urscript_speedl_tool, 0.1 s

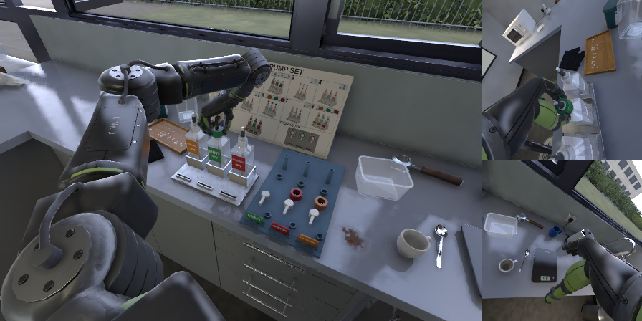R 491 208 208, 0 100 0, 74 0 67, 96, tips 15 -12 123, 21 106 124, 4 106 125, -13 107 122, -28 104 102. L -70 403 604, 0 100 0, 100 0 -7, 28, tips 15 -26 124, 24 -70 126, 5 -69 125, -10 -40 61, -21 -40 55. Base. Head 48 41. Camera 580, 0 66 75, 100 0 0

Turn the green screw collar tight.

speedl(in_tool([0.000, 0.000, 0.000, 0.00, 0.00, 0.00]), a=5) # right
rq_move(0) # right
set_thumb([0.000, 0.000, 0.000]) # right
set_index([0.000, 0.000, 0.000]) # right
set_middle([0.000, 0.000, 0.000]) # right
set_ring([0.000, 0.000, 0.000]) # right
set_little([0.000, 0.000, 0.000]) # right
speedl(in_tool([0.008, -0.005, 0.008, 0.01, 0.00, 1.44]), a=5) # left
rq_move(218) # left
set_thumb([-0.007, 0.021, 0.010]) # left
set_index([0.001, -0.010, 0.000]) # left
set_middle([0.000, 0.000, 0.000]) # left
set_ring([0.000, 0.000, 0.000]) # left
set_little([0.000, 0.000, 0.000]) # left
set_base([0.000, 0.000, 0.00])
set_head([0.00, 0.00])
